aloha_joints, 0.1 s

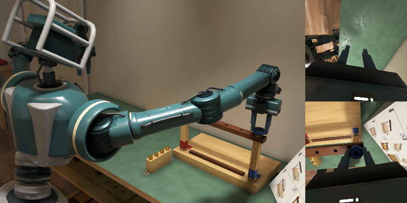R joints 108 43 -104 37 -81 99 166, 572 -477 252, 0 0 -100, 13 -99 0, 38. L joints 122 63 -92 101 110 -113 -50, 400 331 335, -1 1 -100, 100 -2 -1, 39. Torso joints 364. Base. Camera -477 -886 764, 70 62 -36, 67 -74 2
[2.124, 1.106, -1.608, 1.767, 1.918, -1.973, -0.868, 0.36, 1.880, 0.747, -1.810, 0.653, -1.412, 1.733, 2.899, 0.34, 0.364, 0.000, 0.000, 0.000]

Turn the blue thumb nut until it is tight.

[2.124, 1.106, -1.608, 1.767, 1.918, -1.973, -0.868, 0.36, 1.885, 0.759, -1.811, 0.684, -1.420, 1.724, 2.871, 0.44, 0.364, 0.000, 0.000, 0.000]
